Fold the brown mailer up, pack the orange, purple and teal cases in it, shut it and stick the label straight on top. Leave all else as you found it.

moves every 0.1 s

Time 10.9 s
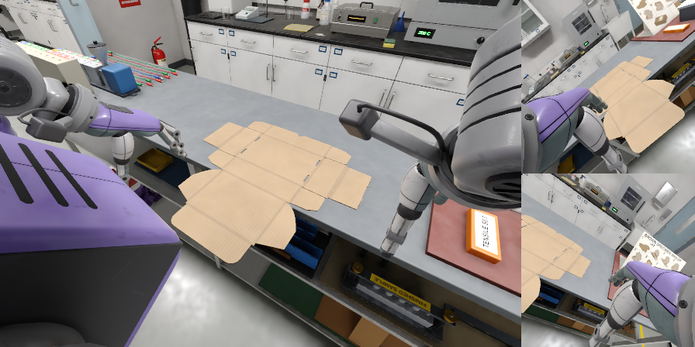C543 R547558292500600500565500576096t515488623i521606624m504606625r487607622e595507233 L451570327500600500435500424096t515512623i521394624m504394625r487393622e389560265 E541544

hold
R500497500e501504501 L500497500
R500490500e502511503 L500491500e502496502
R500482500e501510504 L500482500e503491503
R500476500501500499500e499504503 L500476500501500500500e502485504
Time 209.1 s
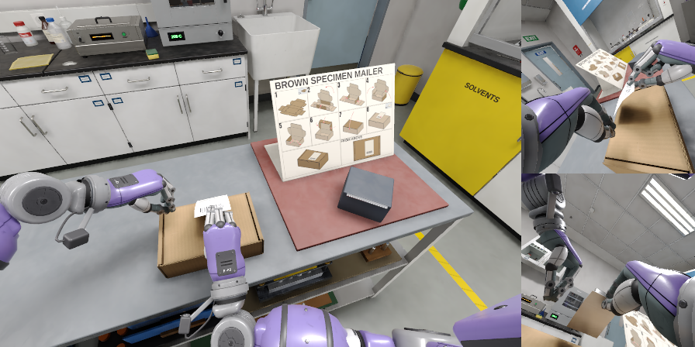C545 R475599318475524594504404526000t515544624i516553625m506545562r490543556e561603255 L448604324519597518432526431000t515459625i521449626m504450625r488449622e388558235 E483546

hold
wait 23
R500506499 L502502500
R500512499500500501500 L504504500
R500514499 L505505500
R500512500 L505504501
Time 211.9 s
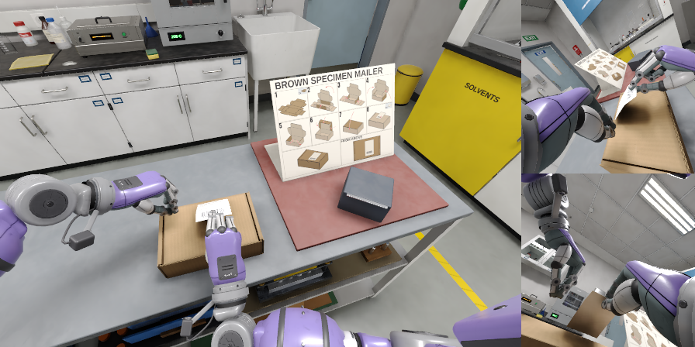C545 R475604318474524594505404526000t515544624i516553625m506545562r490543556e560604254 L450606324519597518432526431000t515459625i521449626m504450625r488449622e389559235 E483546

R500511499498501500500 L505504501
R501510497495501499500 L505504500
R501510496493500498500 L505504500
R501509495492500498500 L505504500
R502509496491500498500 L505505500
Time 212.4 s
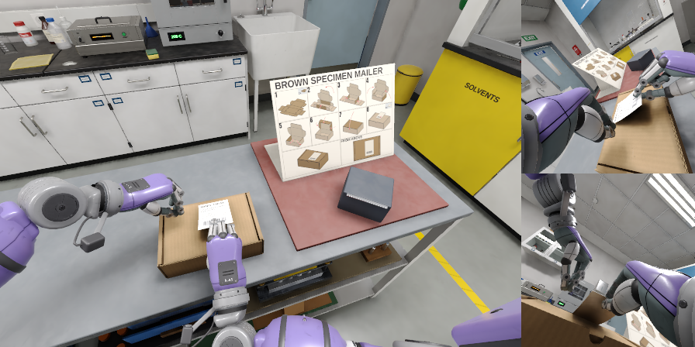C545 R476610316476534591503407536000t515544624i516553625m506545562r490543556e560604251 L453608325519597518432526431000t515459625i521449626m504450625r488449622e390561236 E483546

R501509496491500497500 L504505500
R501508497490500497500 L504504500
R501507498488500497500e503500495 L505504500
R500506499486500496500e502500496 L506504500
R500505500487500496500 L505504500
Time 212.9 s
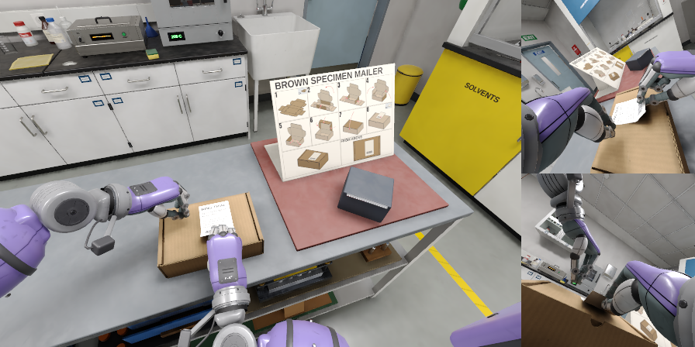C545 R476614314479555581497417555000t515544624i517553625m506545562r490543556e562604248 L455610325519597518432526431000t515459625i521449626m504450625r488449622e391562237 E483546

R500503500492500498500
R500501499 L500501500
R500500499499500500500
hold
hold
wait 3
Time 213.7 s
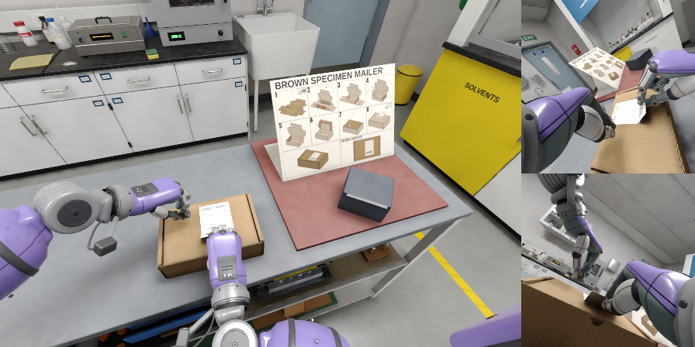C545 R476615314479559578496420560000t515544624i517553625m506545562r490543556e562605247 L455611325519597518432526431000t515459625i521449626m504450625r488449622e391563237 E483546

hold
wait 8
L516503501
L531506503
L537508503
L534508503500501500500
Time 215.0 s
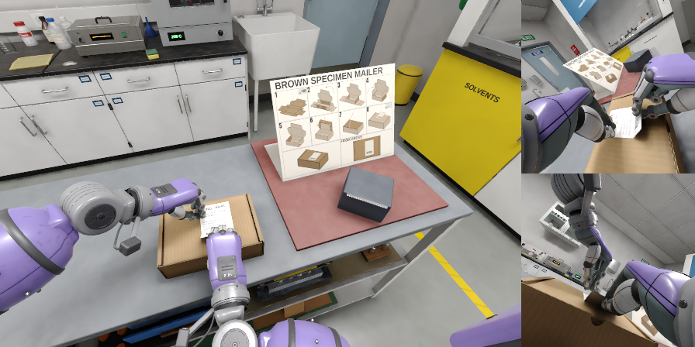C545 R476615314479559578496420560000t515544624i517553625m506545562r490543556e562605247 L466613326519597518432526431000t515459625i521449626m504450625r488449622e396566242 E483546

L522510501
L511512501e506505505
L504510503
L499508507t501495498i499504498
L497508510t501489496i499507497m500503499
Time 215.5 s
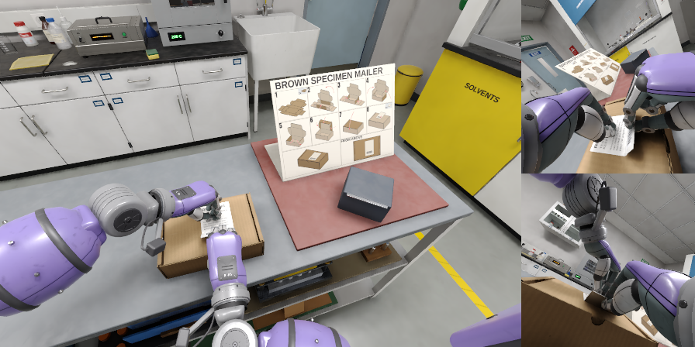C545 R476615314479559578496420560000t515544624i517553625m506545562r490543556e562605247 L472616328519596518432527432000t516457624i521448626m504450625r488449622e400569246 E483546

L496507513t501485494i499511496m500504498
L495506514t501486494
L495506513t500488494i499512495m500504498
L496508508t500491496i498511496m500503499
Rt504517493i504479490 L497510503t500489495i498512495m500503499
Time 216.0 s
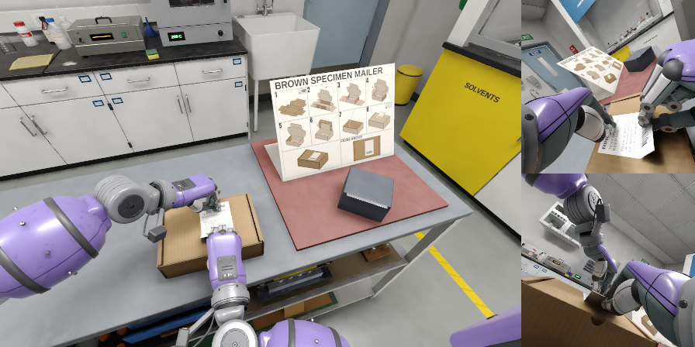C545 R476615314479559578496420560000t515544624i517553625m506545562r490543556e562605247 L471616333519596518431527432000t516454622i523447626m504453624r488449622e402568249 E483546

R500498501t501506498i501493497 L498511501t500488495i497513495
R500497502499500500500t500499500i500501500
R500496503t500499500i500501500
R500496503498501499500t500498500i500502500
R500496503t500499500i500503500
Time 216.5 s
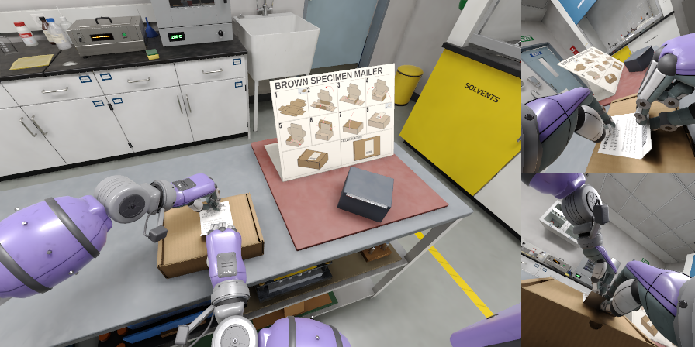C545 R476614315480560577496421561000t516540624i517554625m506545562r490543556e561605247 L471617334519596519432527432000t515453622i521446627m504453623r488449622e402568249 E483546

R500497503498500500500t499494499i499506500m500500502r500499502
R500498502494500499500t499492499i499506500r500499505
R500499501490500497500t499491499m500499507r500499505
R500499500489500497500t499494499m500499504r500499506
R500499500489500497500t499497500m500499507r500499505
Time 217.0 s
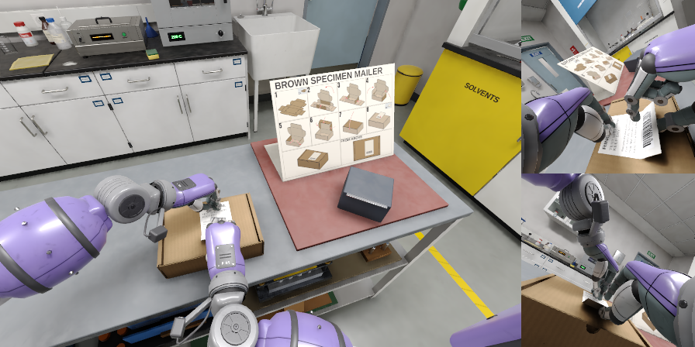C545 R476614315482570569494429570008t515529624i516561625m507544568r490541561e560605247 L471617334519596519432527432000t515453622i521446627m504453623r488449622e402568249 E483546

R500499499489500497500m500500505r500499504
R500499498489500497500t499500500m500500505r500499503
R501499496490500498500t499501500
R501499494492499498500t499501500
R502498491493499498500m500500501
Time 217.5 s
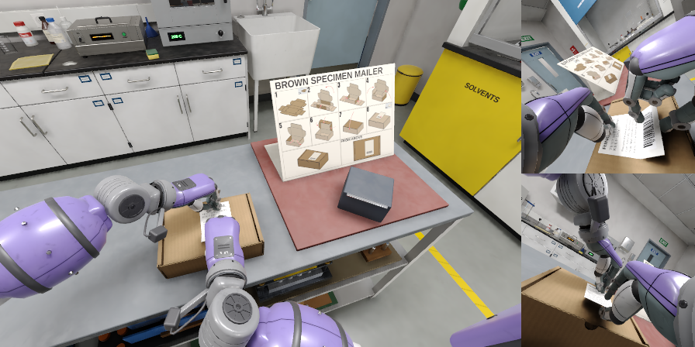C545 R477614313486582556491443582007t515530624i516561625m507544574r490540566e558605246 L471617334519596519431527432000t515453622i521446627m504453623r488449622e402568249 E483546

R502499493494500499500t500501500
R501501497t501502500
hold
hold
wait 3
R500500503
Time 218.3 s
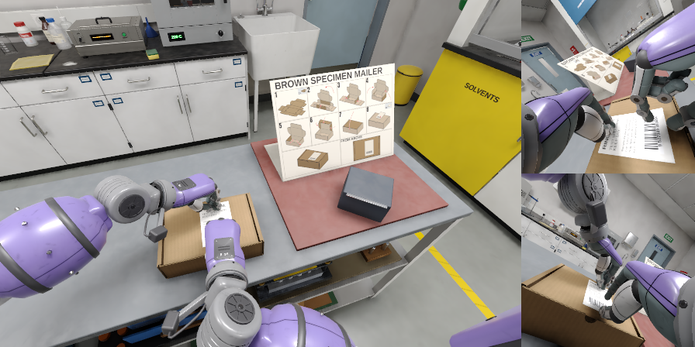C545 R477614311486585551490447584005t515532624i516561625m507544574r490540566e557606245 L471617334519596519432527432000t515453622i521446627m504453623r488449622e402568249 E483546

hold
hold
R499501501
hold
R499499501
R499493502500499499500
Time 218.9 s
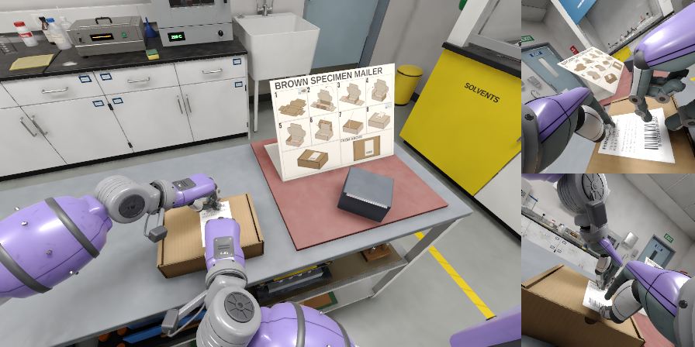C545 R477613312486585551490447584005t515532624i516561625m507544574r490540566e557606245 L471617334519596519432527432000t515453622i521446627m504453623r488449622e402568249 E483546

R499488504500497499500
R497490512501491498500
R494495519501485497500
R493499522501484496500
R493501521501485497500
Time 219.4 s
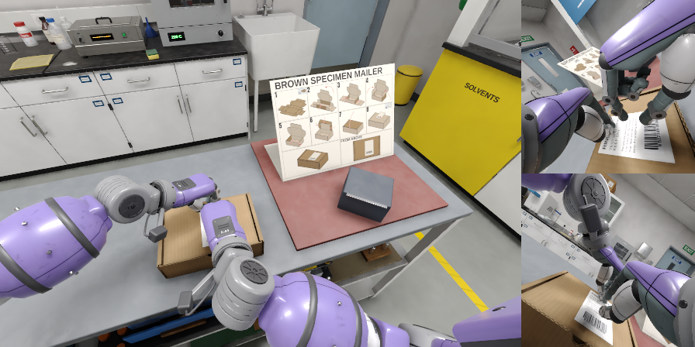C545 R474610319480585549470447579005t515532624i516561625m507544574r490540566e561603255 L471617334519596519432527432000t515453622i521446627m504453623r488449622e402568249 E483546

R494505519500490498500
R496508516
R497511511
R499513505
R500512500
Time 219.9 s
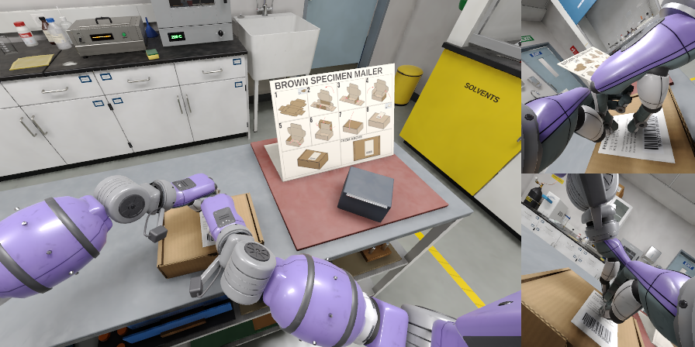C545 R473614324478585548465447577005t515532624i516561625m507544574r490540566e563601261 L471617334519596519432527432000t515453622i521446627m504453623r488449622e402568249 E483546

R501510496
R502507492500500500500i500501501
R503505489t500495502
R503504487t500492502
R504503487t500491503
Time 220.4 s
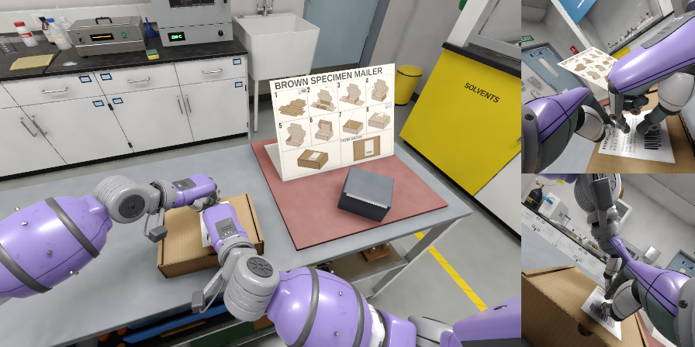C545 R474616319478585549465447577000t516539622i516562626m507544574r490540566e565602257 L471617334519596519432527432000t515453622i521446627m504453623r488449622e402568249 E483546

R504503486t499489503
R504503487t499487503
R502504492t499486503
Rt499485503
R500504499t499485503
Rt499484503
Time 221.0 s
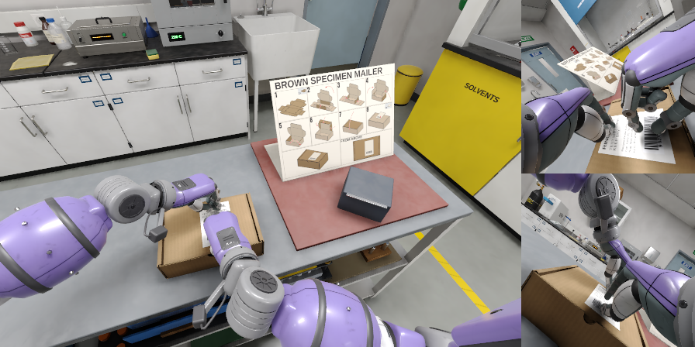C545 R475616315478584549465446577001t515537623i516562626m507544574r490540566e567602254 L471617334519596519432527432000t515453622i521446627m504453623r488449622e402568249 E483546

R500502499t499483503 L498508500
R501492497t499482503 L497497499
R503481495t499480502i499501499 L495484498t501490496m500501500r500499500
R510475493500502500500t499480500i499507499 L488475491t501498499i500504498m500494501r499494501
R518477492500503500500t500493499i499513500 L480476482t500515502i500489501m500485502r500489500
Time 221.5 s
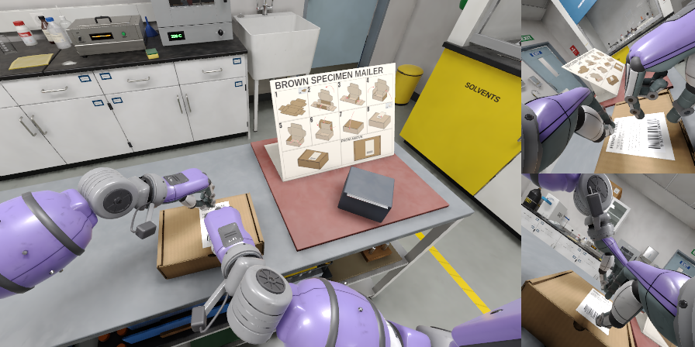C545 R478608312479585548466447578025t514514626i515565625m507544574r490540566e568602254 L467610330519597518431526432000t515454622i521446626m504451624r487446622e399566247 E483546

R525481491499504499500t501500499 L470480473t500526502i500481499m499475502r500479501
R529485492499505499500t501505499 L464482468t500526502i500482500m500481501r501484500
R524494496499505500500 L462484467i500486499m500485500e473477461
R518502501499505500500 L461484466r500493499
R515507504499505499500 L461483466
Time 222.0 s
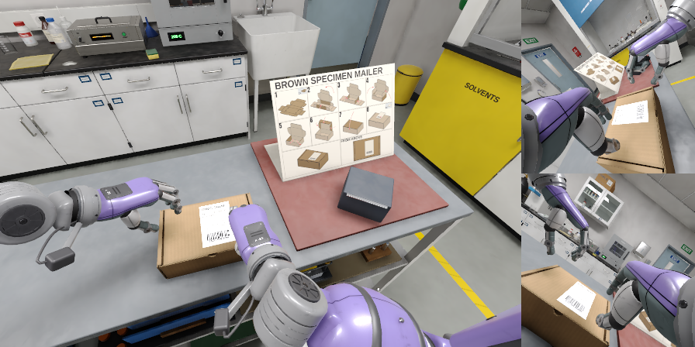C545 R491604310483586548473449581026t515518624i515575626m507544574r490540566e575600251 L448600313518596519432526432041t515481625i521425626m504425626r488426622e385555228 E483546

R516508504499506499500 L461484466
R517508504499505499500 L463484467r500499500
R517508504499505500500 L465485469
R511505503 L478490481
hold
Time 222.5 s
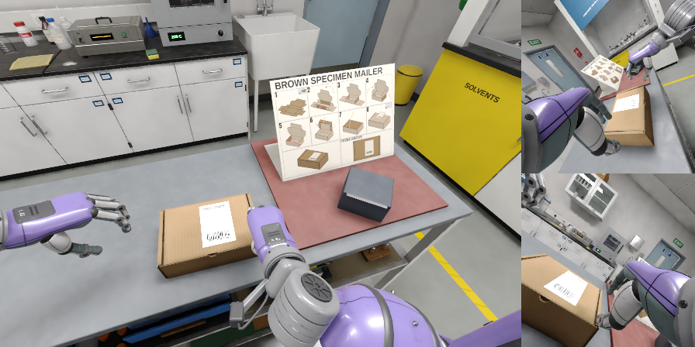C545 R498607312487586548479450584026t515518624i515575626m507544574r490540566e580599249 L432593299519596519432526432042t515481625i521425626m504425626r488424622e379543208 E483546

hold
L500501501
hold
hold
R500500499
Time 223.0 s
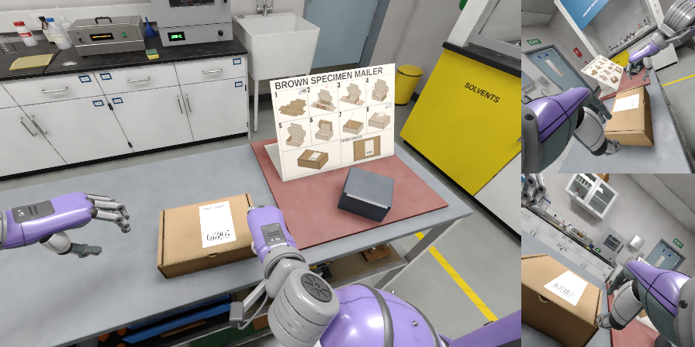C545 R498607312487587548479450584026t515518624i515575626m507544574r490540566e580599249 L432593299519597518431526432042t515481625i521425626m504425626r488424622e379543208 E483546

R500500498 L500501500
hold
hold
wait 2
R500500503501500500500
R500498508504499501500
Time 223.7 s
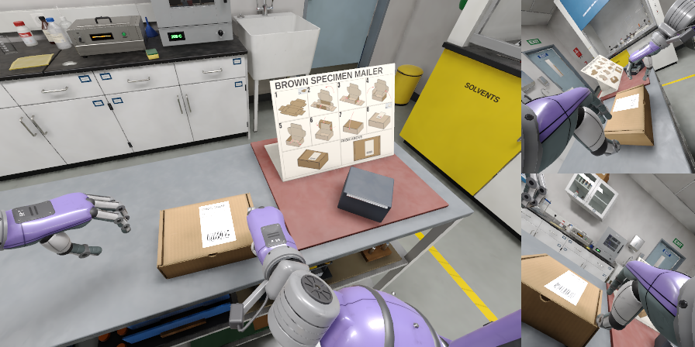C545 R498607312487586549479449584026t515518624i515575626m507544574r490540566e580599249 L432593299519597518431526432042t515481625i521425626m504425626r488424622e379543208 E483546

R499496514506498502500
R499494519508497503500
R499491523511496504500e509494506
R500490526513494504500e512493507
R500489527514491504500e514490511
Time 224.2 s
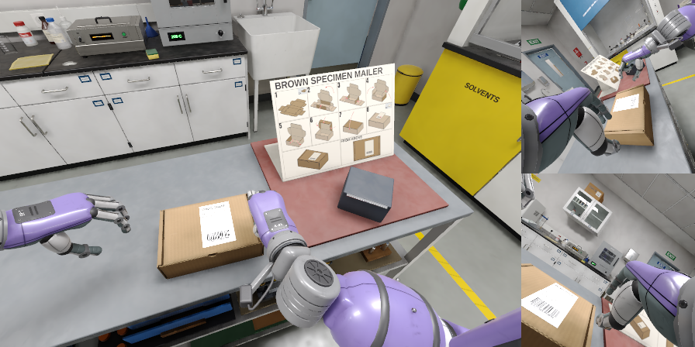C545 R497603323479576562476435572026t515518624i515575626m507544574r490540566e585596253 L432593299519597518431526432042t515481625i521425626m504425626r488424622e379543208 E483546

R500487528514489503500e516488513
R501487529514487502500
R502489527513485501500
R504491525512482499500
R507494523509480497500
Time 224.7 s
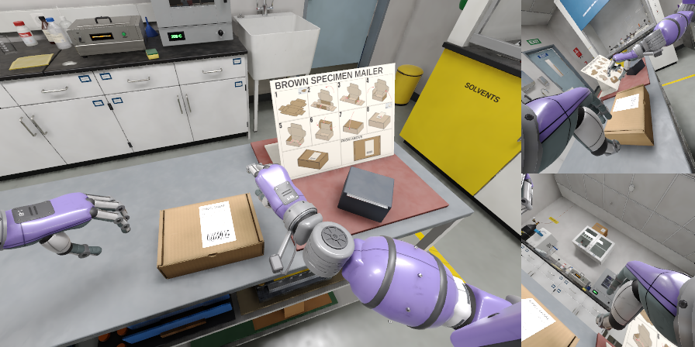C545 R497595338460559570463419546026t515518624i515575626m507544574r490540566e594587260 L432593299519597518431526432042t515481625i521425626m504425626r488424622e379543208 E483546

R512498521506480494500
R517503518503480491500
R524506517499480488500
R531509515495482486500e518472513
R538509514493484484500e516473510
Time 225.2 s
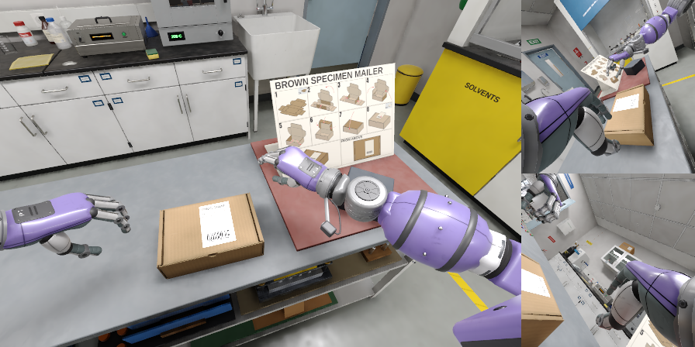C545 R508597348448565555436427525026t515518624i515575626m507544574r490540566e604574268 L432593299519597518431526432042t515481625i521425626m504425626r488424622e379543208 E483546

R546511512489487482500e516473509
R552508510487491482500e515472508
R556505508486494481500e514472506
R560500507485496481500e512472505
R558499503484499482500e510476504
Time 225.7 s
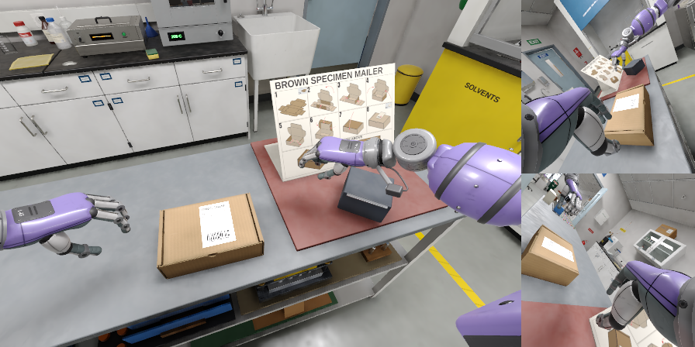C545 R536602352467590529413459526026t515518624i515575626m507544574r490540566e611560271 L432593299519597518431526432042t515481625i521425626m504425626r488424622e379543208 E483546

R558494502485502483500e509476503
R553493499486504485500e508479501
R549490498487505487500e506481502
R541490496489504489500e505485501
R531490496492504491500e504488500
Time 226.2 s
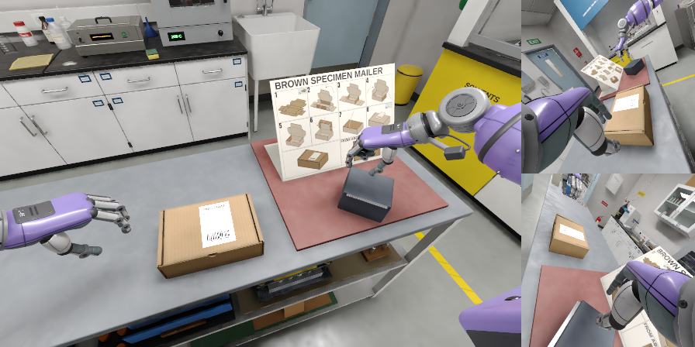C545 R565598351493600507408491538026t515518624i515575626m507544574r490540566e615549272 L432593299519597518431526432042t515481625i521425626m504425626r488424622e379543208 E483546

R523493497493504493500
R515495498496502496500
R507497499498501498500
hold
R500500500
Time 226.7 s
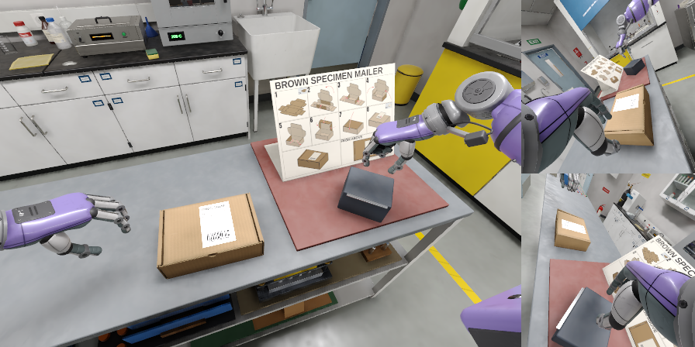C545 R573595350500600500410500543026t515518624i515575626m507544574r490540566e616546272 L432593299519597518431526432042t515481625i521425626m504425626r488424622e379543208 E483546

hold
hold
Rt500499501i500504500m500500501
Rt500486501i501518498m499502508r500500506
Rt500466497i501533494m497525534r498509528
Rt498456488i505546484m497565539r496547548
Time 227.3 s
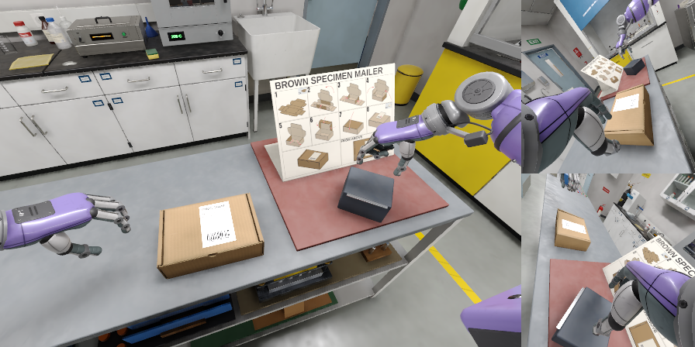C545 R573595350500600500409500542064t515497625i515599623m505553597r490542584e616546272 L432593299519597518431526432042t515481625i521425626m504425626r488424622e379543208 E483546

Rt499463485i506535486m498580524r496581535
Rt498476485i505522488m500560503r498579511
Rt501488489i502509493m501527493r502545493
Rm501511494r502516493
Rm500506497r501508495
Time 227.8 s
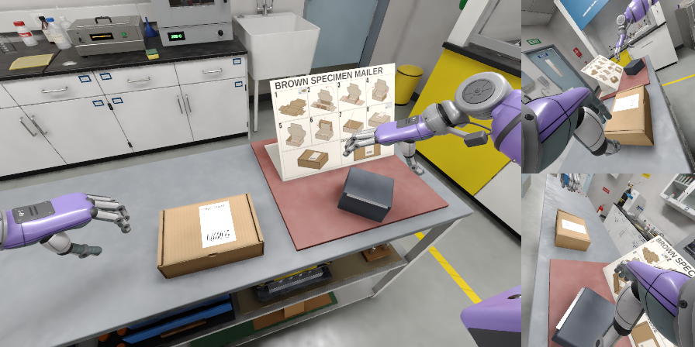C545 R573595350500600500409500542096t515464606i521629607m504628609r487626608e616546272 L432593299519597518431526432042t515481625i521425626m504425626r488424622e379543208 E483546

R500508500
R500522500
R500532500
R500534500 L500500500
R500533500
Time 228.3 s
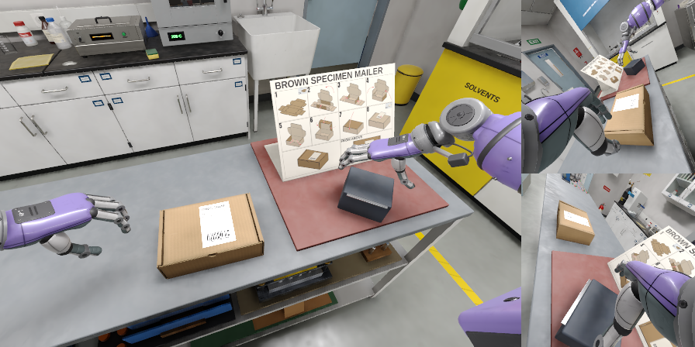C545 R573609350500600500409500542096t515464606i521629607m504630608r487631604e614552272 L432593299519597518431526432042t515481625i521425626m504425626r488424622e379543208 E483546

R500528500
R500524500
R500520500
R500513500
hold
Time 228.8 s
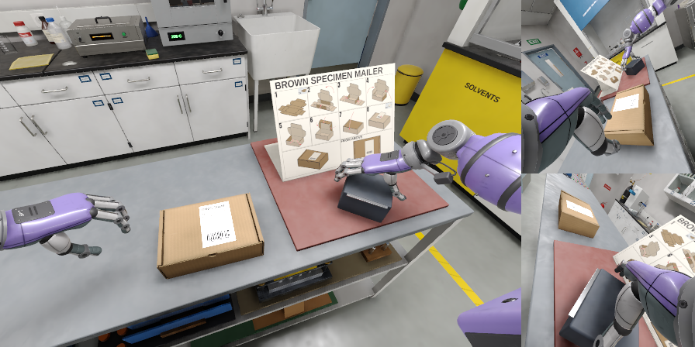C545 R573619350500600500409500543096t515464606i521629607m504630608r487631604e611559272 L432593299519597518431526432042t515481625i521425626m504425626r488424622e379543208 E483546

hold
Rt500503503i500498503m500498502r500497503
Rt500508508i500492508m500492507r500492507
Rt500512510i500489510m500488510r500488510
Rt500510508i500487510m500488509r500488509
Rt500500501i500486509m500488508r500488508
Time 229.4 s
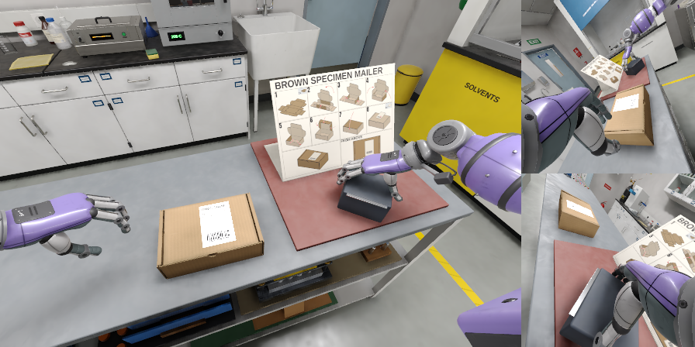C545 R573619350500600500409500543096t515470613i521619616m504619618r487620614e611558272 L432593299519597518431526432042t515481625i521425626m504425626r488424622e379543208 E483546

Rt500495495i500486508m500488508r500488507
Rt500501499i500495502m500499499r500494504
Rt500504501m500503497
Ri500497500r500501500
Rt500507505i500495502m500499501r500498501
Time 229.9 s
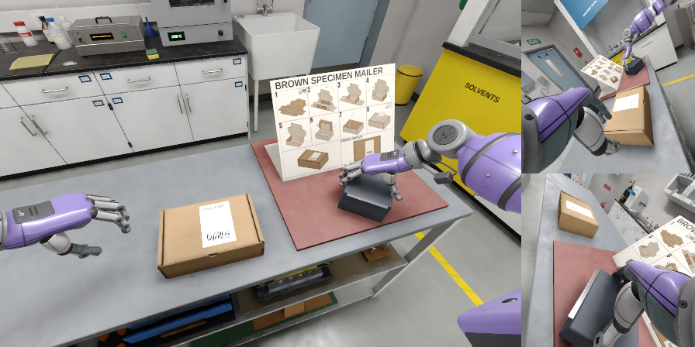C545 R573619350500600500410500543096t515470611i521613620m504615619r487611620e612558272 L432593299519597518431526432042t515481625i521425626m504425626r488424622e379543208 E483546

R500502500t500505504i500494503
Ri500493503r500497501
Rt500501500
R500502500500501500500t499501500i500492503
R500502500499511500500r500498501
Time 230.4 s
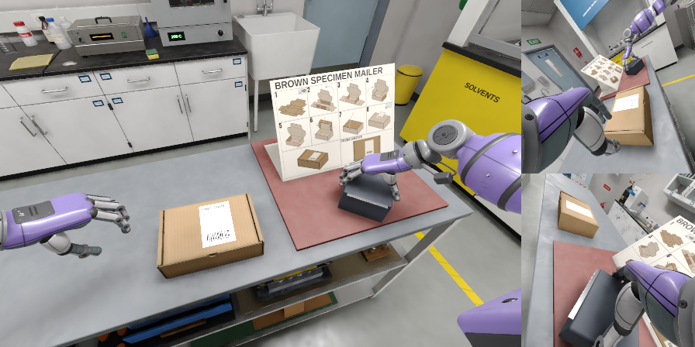C545 R573619350500600500410500543096t515473614i521612621m504612621r488609620e612559272 L432593299519597518431526432042t515481625i521425626m504425626r488424622e379543208 E483546

R500502501499521500500
R499502501500527499500t503502501i498491503m500499500r499496501
R499502501500529499500t510503502m500498500r498492502
R499502502500530500500t517504503r495489504
R499502503500532501500t522505504i496491503m498496501r492487504
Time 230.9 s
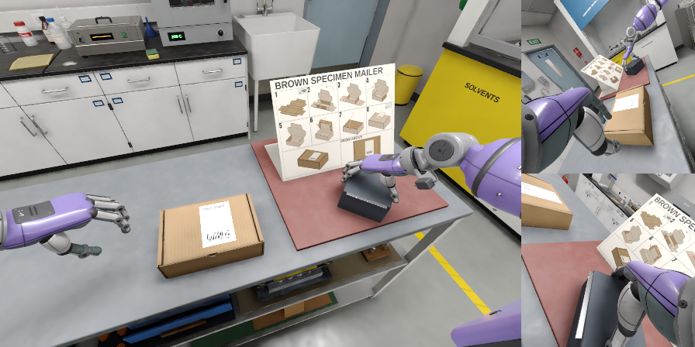C545 R572619350501600500433501574096t497476614i524610621m506614621r494617617e616552268 L432593299519597518431526432042t515481625i521425626m504425626r488424622e379543208 E483546

R499502503500534501500t526505505i495491503r490486505
R498502502501534501500t521506503i496489503m498495501r491486505
R499502503501534501500t520506503i496487504m499494502
R499502503501534501500
R500502504502535501500t517507503i497485505m500493502r493486504
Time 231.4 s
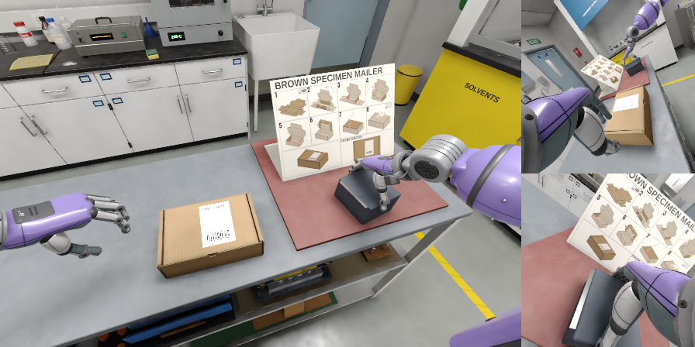C545 R571619351500600498477502597096t510477617i520612621m503613621r489615618e616553266 L432593299519597518431526432042t515481625i521425626m504425626r488424622e379543208 E483546

R500502504502534500500
R500502504501534500500t516509503i498483505m500493501r493486504
R500502503501534500500
R501502503502535500500t516510504i498481505
R501502503502534499500
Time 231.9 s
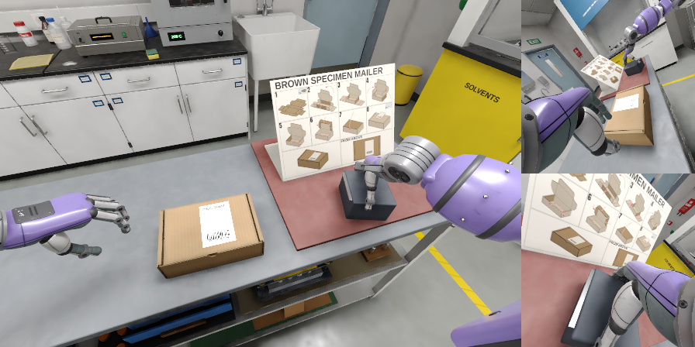C545 R572619352499600499527501596096t511477617i520611621m503612621r488614618e610567267 L432593299519597518431526432042t515481625i521425626m504425626r488424622e379543208 E483546

R501502503501533499500t515512504i498481505m500492502r494486504
R501502503501534499500
R501502503501534499500t516514505i498481505r494485504
R502502503501533499500
R503502502501534499500t515516505i498479505m500491501e471516518 L500500500
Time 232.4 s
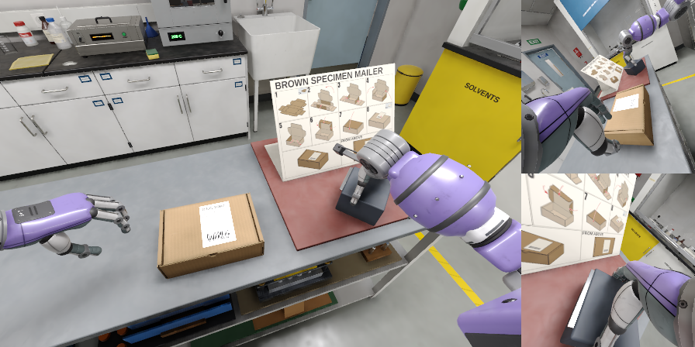C545 R572618353498600499569502572096t513476617i520610621m503611622r487613618e598577273 L432593299519597518431526432042t515481625i521425626m504425626r488424622e379543208 E483546

R503503502501535498500
R503503502500534498500t514518506i498478505
R503502501500533498500
R503502501500529498500t514520506i498478505m501491502r494485504
R503502501500525498500
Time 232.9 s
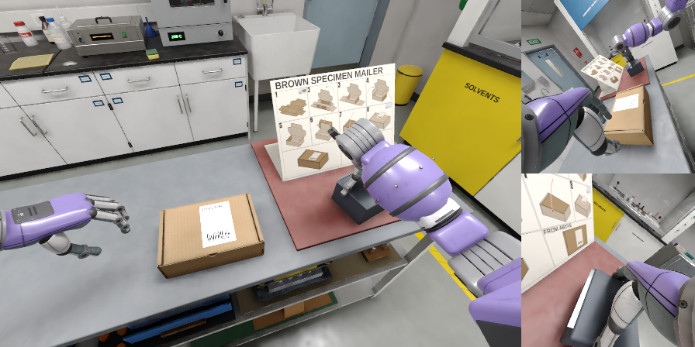C545 R572618353498600499595502532096t512476617i520609622m503611622r487613618e586582280 L432593299519597518431526432042t515481625i521425626m504425626r488424622e379543208 E483546

R500502504501521499500t513522507i498477505m501490502r495484505e494488519
R502502502500519498500t504520508i499485504m500493501r498491503e512470524
R505502500500515498500t503503502i500496501m500498500r499497501e511475518
Rt503500500i500501500m500501500r500500499e501490508
Rt504500500i499502499m499502499r498501499
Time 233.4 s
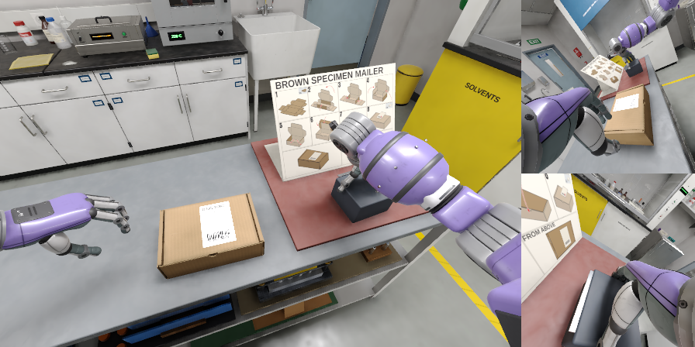C545 R572618354498600500599502515096t507474616i521610621m504612622r489615618e589574286 L432593299519597518431526432042t515481625i521425626m504425626r488424622e379543207 E483546

Rt505499499i498502498m499502498r498501499
Rt505498499i498502499m499502498r498501499
Rt505495496i499508494m500507494r499506495
R504502501t504492492i500514490m500513491r499513489
Rt508490488i501515488m501512491r500510491
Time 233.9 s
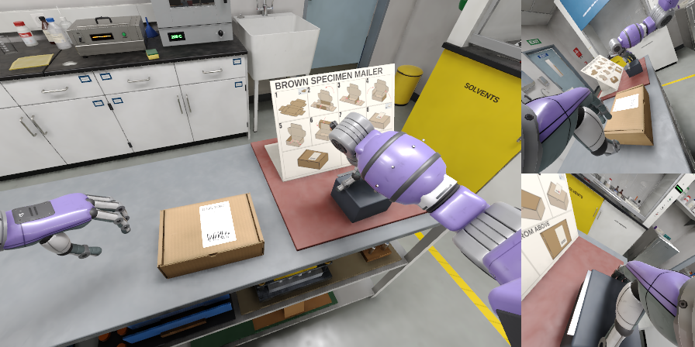C545 R573619354499600500599501511096t508468611i520618615m503620616r487622612e588574287 L432593299519597518431526432042t515481625i521425626m504425626r488424622e379543208 E483546

Rt509493490m501510492r500509492
Rt508496494i501506496
Rt507498496
Rr501501500
Rt506498496m500501500
Rt505498497
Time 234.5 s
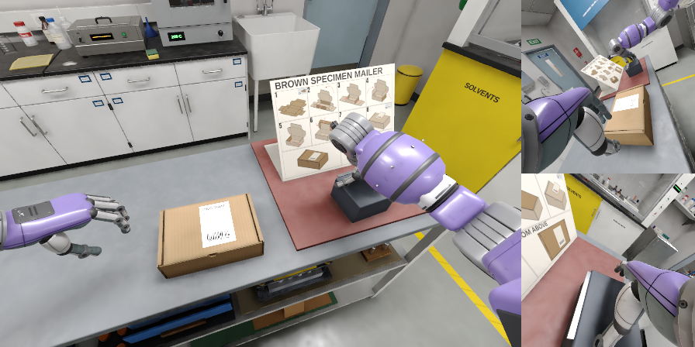C545 R573619354499600500600501510096t516463605i521630607m504631608r488631604e588574287 L432593299519597518431526432042t515481625i521425626m504425626r488424622e379543208 E483546

hold
hold
R500487501e508485508
R499474501e517466514
R498469498500498500500t499499499e520460513
R495472492500494500500t497500500e519465507
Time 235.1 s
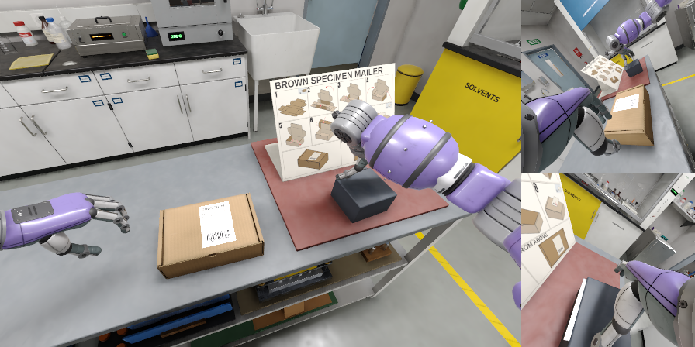C545 R573610353500600501599500511096t518464606i521630607m504631608r488631605e593563291 L432593299519597518431526432042t515481625i521425626m504425626r488424622e379543207 E483546

R489478484500485499500e519476497
R483483478501476498500t498500501e520484489
R479487474502472498500e519488487
R477488472502471498500
R478488473502471498500
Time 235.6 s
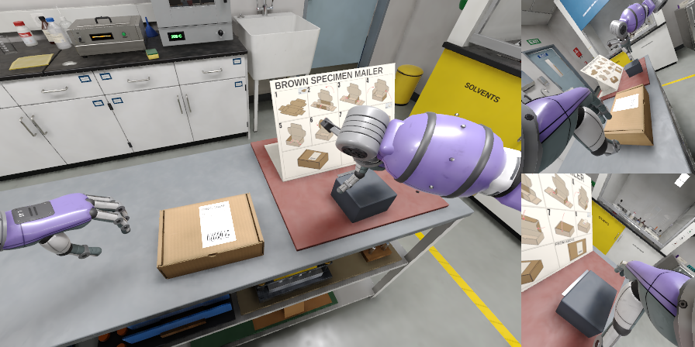C545 R564601342503600504586495550096t515464606i521630607m504631608r488631605e604554286 L432593299519597518431526432042t515481625i521425626m504425626r488424622e379543207 E483546

R478487474502471498500
R478488474501472498500
R478489477501472498500
R476494490502471498500
R475499503502472498500
